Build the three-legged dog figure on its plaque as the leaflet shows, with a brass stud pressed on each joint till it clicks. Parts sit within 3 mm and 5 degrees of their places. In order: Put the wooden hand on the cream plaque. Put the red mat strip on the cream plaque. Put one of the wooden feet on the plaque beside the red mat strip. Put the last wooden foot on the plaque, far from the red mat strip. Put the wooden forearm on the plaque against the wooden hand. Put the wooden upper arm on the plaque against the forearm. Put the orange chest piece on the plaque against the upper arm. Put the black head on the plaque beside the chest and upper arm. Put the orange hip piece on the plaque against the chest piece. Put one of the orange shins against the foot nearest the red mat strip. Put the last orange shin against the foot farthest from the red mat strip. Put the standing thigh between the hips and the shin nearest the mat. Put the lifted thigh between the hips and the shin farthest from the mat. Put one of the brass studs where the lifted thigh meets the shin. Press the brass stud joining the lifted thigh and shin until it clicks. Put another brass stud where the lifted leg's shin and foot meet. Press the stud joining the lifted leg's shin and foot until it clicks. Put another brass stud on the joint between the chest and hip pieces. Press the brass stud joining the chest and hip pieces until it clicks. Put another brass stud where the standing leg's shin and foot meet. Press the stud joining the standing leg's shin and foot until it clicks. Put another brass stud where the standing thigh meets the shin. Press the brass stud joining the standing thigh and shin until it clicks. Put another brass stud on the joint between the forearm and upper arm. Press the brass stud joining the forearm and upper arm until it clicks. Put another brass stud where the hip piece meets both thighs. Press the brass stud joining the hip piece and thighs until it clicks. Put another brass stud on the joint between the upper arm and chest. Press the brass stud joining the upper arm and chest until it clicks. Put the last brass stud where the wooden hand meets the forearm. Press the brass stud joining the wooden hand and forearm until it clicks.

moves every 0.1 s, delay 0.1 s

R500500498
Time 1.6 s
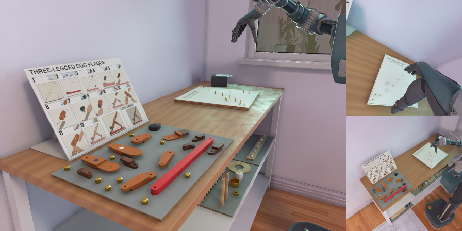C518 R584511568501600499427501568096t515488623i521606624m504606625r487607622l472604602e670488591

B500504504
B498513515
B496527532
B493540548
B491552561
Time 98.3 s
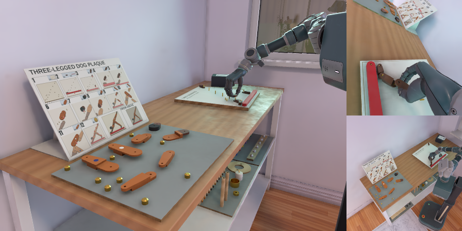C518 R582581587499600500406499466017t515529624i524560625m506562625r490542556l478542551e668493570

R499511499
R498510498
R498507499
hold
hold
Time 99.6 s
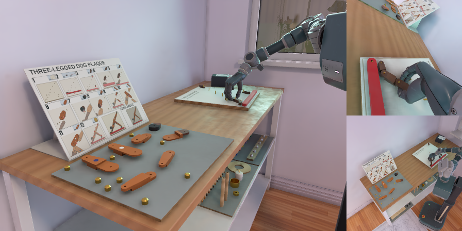C518 R582585587499600500406499466023t515526624i524564625m506565626r490542556l478542551e666494571

Rt500483500i500514500m500515500r500499506l500499504
Rt500484500m500514500r500499504l501499503
Rt500488499m500511499l501499506
Ri500502500r500501504
Rt500499500m500503500r500500504l500499504
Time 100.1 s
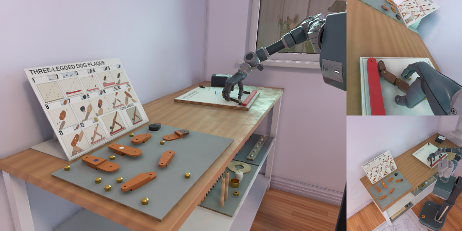C518 R582585588499600500406500467060t515507624i524578625m506583625r490540562l479540556e666494571

R499498498t500505501m500498501r500500504
R499496498t500506501m500496501
R499487497t500506500
R496477495500501499500t500505500i499498500
R486473483500504499500t500513499i499494500m500495499r500500498l501501498
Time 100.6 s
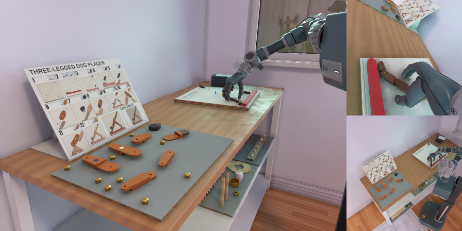C518 R582582587499600500406499467054t515512624i524579625m506580625r490540566l478539559e668492570

R475476471500506500500t501519498i499491499m500491498r500500497l501501497
R464483458500507500500t500498500i500503500m500501500r499500500l500500501
R458491452500508500500l500500502
R456497449500509500500r500500502
R457499450500509500500l500500501
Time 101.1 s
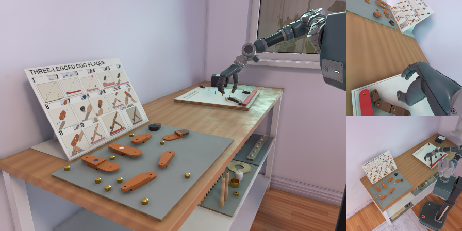C518 R567573570500600500403500477048t515516624i523579625m506579625r490540566l479539559e660488572

R458500449500509500500t500499500
R457500449499509500500
R456500449499509500500
R455500449500509500500
R456501449501509501500
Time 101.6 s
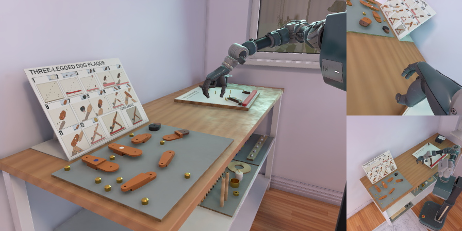C518 R546573545500600500400500492051t515514624i524580625m506580625r490540566l478539560e640508577

R456501449500509501500
R457501449500509500500
R456501448500509500500
R456501448500509500500
R457501449500508500500e442527467
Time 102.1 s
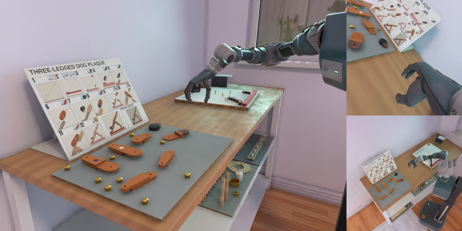C518 R524572519500600500400500508051t515514624i524580625m506580625r490540566l478539560e608534567

R457501449501508500500e445519464
R457501449501508500500e447514460
R457501449500509500500
R457501449500509500500
R457501449500508500500
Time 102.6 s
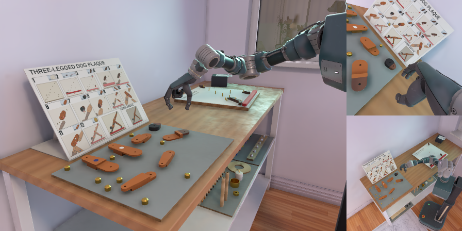C518 R502573494500600500403500523051t515514624i524580625m506580625r490540566l478539560e579541543

R457502449500508500500
R457504450500509501500
R457506450500509501500e470491444
R462511455500507500500
R468516463500506500500
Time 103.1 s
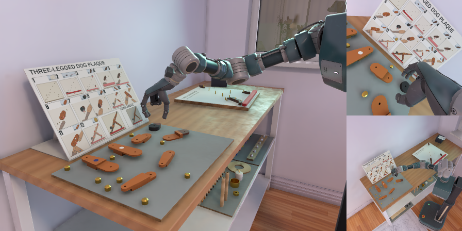C518 R481574469500600500407500537051t515514624i524580625m506580625r490540566l478539560e561538512

R479521477500505501500
R488522488500503501500
R495516497
hold
hold
